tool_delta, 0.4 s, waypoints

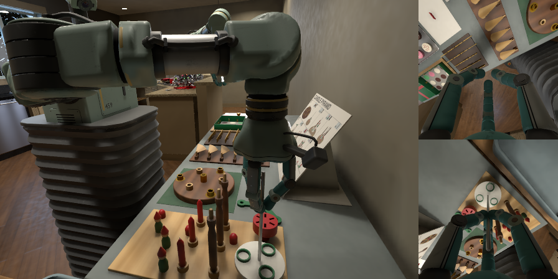R 81 225 312, 0 100 -1, -100 0 7, 1, tips 0 -9 147, 7 4 147, -7 4 147. L 47 79 972, 0 100 0, -25 0 -97, 14, tips 0 15 147, 13 -8 147, -13 -8 147. Base. Camera 401, -1 33 94, 100 4 0

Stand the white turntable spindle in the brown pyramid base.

R499500491500500500499t500511494i487493491m514492491 L500500500t500500500i500500500m500500500 B500500500
